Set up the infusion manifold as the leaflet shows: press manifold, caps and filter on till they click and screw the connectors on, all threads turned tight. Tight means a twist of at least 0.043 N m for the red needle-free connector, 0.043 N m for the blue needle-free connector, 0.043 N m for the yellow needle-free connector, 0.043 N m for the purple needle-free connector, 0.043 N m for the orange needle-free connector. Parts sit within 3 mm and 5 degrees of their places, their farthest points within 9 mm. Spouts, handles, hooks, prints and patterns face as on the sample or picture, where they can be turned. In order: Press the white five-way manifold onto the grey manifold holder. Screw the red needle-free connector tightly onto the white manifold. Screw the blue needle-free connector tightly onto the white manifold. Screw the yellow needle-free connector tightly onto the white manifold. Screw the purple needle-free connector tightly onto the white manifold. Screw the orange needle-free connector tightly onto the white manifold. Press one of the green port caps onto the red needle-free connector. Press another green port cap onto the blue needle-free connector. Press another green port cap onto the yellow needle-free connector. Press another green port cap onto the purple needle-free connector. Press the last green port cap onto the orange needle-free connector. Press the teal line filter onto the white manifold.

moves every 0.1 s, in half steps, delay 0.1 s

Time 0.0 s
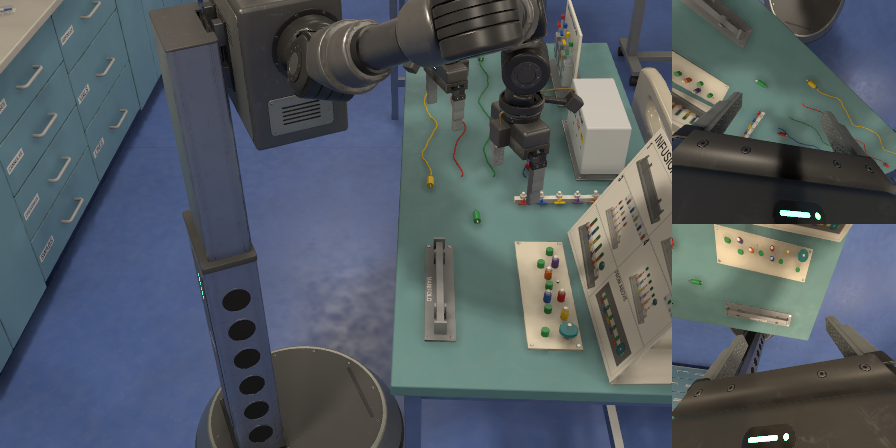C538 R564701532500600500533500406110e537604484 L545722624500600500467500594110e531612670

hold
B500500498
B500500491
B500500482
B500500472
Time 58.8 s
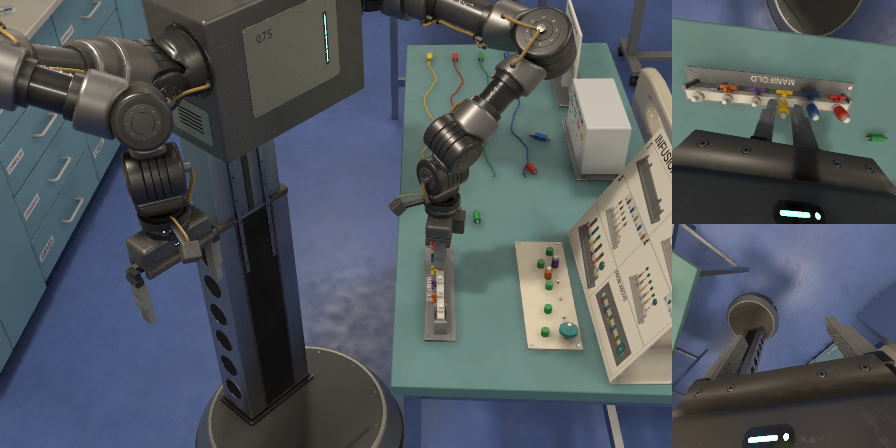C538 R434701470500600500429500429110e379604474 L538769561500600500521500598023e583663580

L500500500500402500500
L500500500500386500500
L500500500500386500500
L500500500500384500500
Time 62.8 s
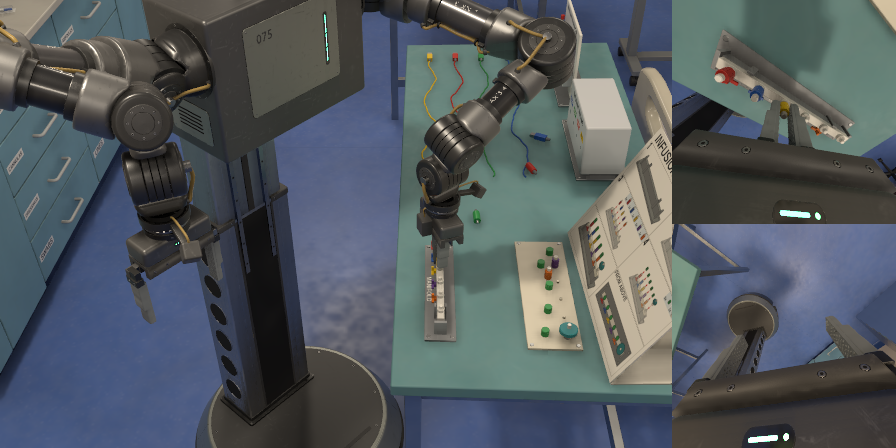C538 R434701470500600500429500429110e379604474 L538769561500600500518500402013e585669585

L499500501500624500500
L499500501500624500500
L499500501500624500500e493482487
L499500501500622500500
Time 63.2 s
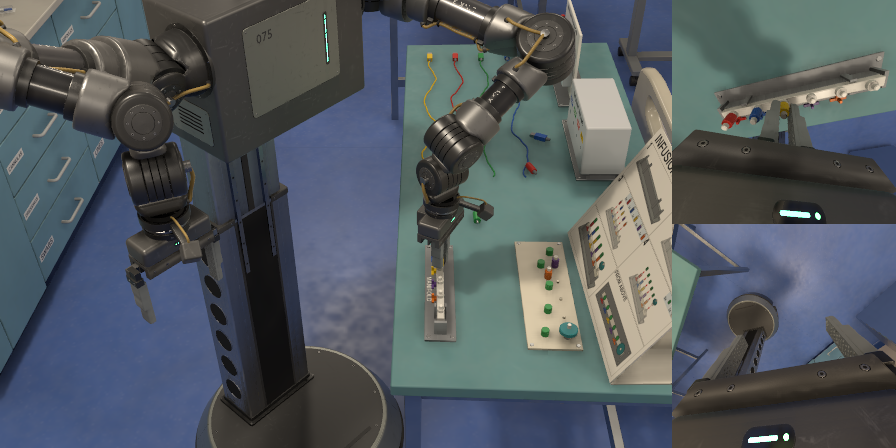C538 R434701470500600500429500429110e379604474 L538769561500600500431500427013e584666582

L499500501501624499500
L499500501501624499500
L499500501500624500500e501500501
L499500501500624500500
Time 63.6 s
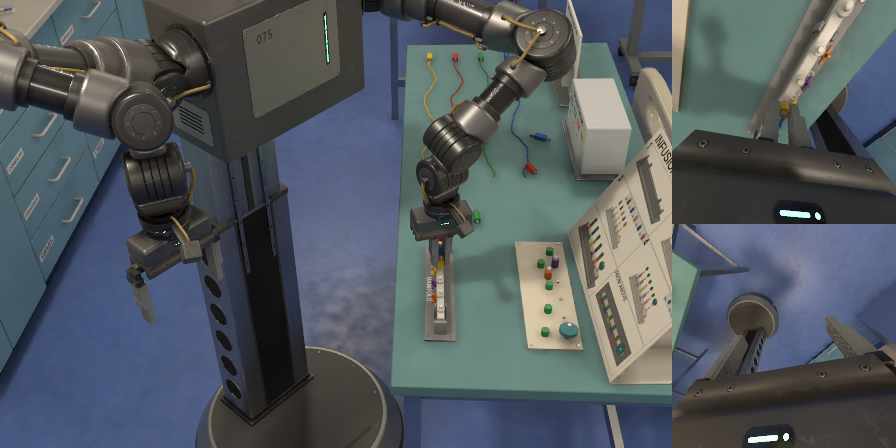C538 R434701470500600500429500429110e379604474 L538769561500600500400500490013e583663581

L500500500500624500500
L499500501500622500500e497498497
L500500500500624500500e501508504
L500500500500622500500
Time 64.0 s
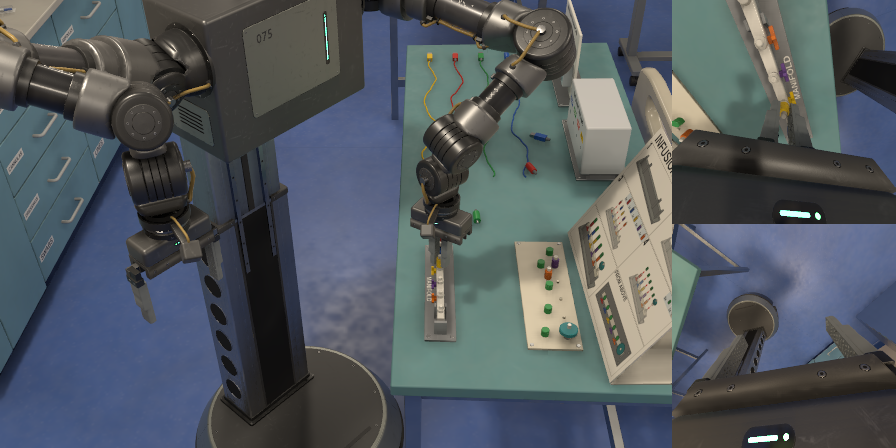C538 R434701470500600500429500429110e379603474 L538769561500600500426500567013e583663580

L500500500500620500500
L500500500500610500500e497498497
L500500500500596500500e503508506
L500500500500576500500
